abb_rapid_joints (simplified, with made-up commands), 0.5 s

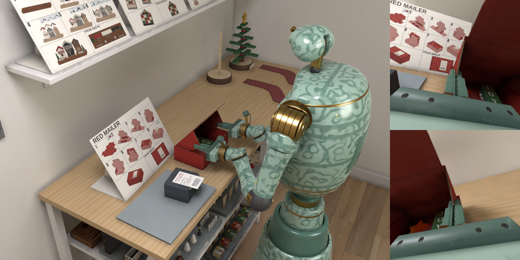R joints 8 21 -46 105 -51 -58 101, 497 -133 118, 100 -3 -9, -4 -100 -2, 2. L joints 11 16 -50 101 -52 -61 101, 497 89 119, 100 1 -9, 1 -100 2, 2. Torso joints 359. Base. Camera -242 1354 1143, 43 -72 -54, -86 -52 1
T_ROB_R: MoveAbsJ [8.2,21.0,-45.9,104.7,-50.7,-58.4,101.4], v10, fine, tool0;
T_ROB_R: g_MoveTo 2.0;
T_ROB_L: MoveAbsJ [10.8,16.0,-49.9,101.3,-51.6,-60.7,100.8], v10, fine, tool0;
T_ROB_L: g_MoveTo 2.1;
Set_torso [359.1];
Set_base [0.0,0.0,0.0];

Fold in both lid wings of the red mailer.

T_ROB_R: MoveAbsJ [5.7,21.4,-45.8,107.3,-51.5,-59.7,101.2], v30, fine, tool0;
T_ROB_R: g_MoveTo 22.0;
T_ROB_L: MoveAbsJ [10.6,16.0,-49.9,101.3,-52.1,-60.8,101.4], v10, fine, tool0;
T_ROB_L: g_MoveTo 0.4;
